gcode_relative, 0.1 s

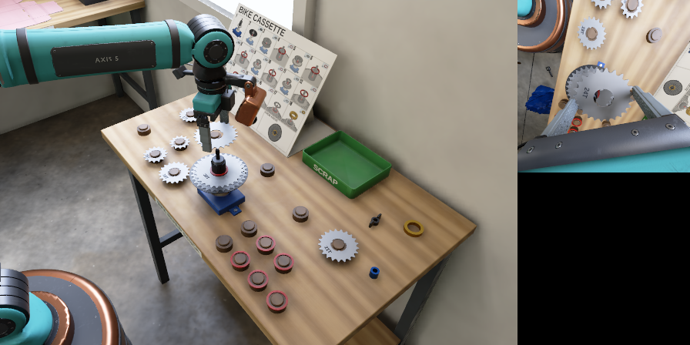R 607 -243 177, 1 1 -100, 90 43 1, 99. Base. Camera 97 -847 789, 54 49 -69, 68 -73 0

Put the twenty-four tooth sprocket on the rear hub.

G91 G1 X-4.7 Y-5.7 Z-8.8 A0.1 B0.1 C-0.2 S89.3
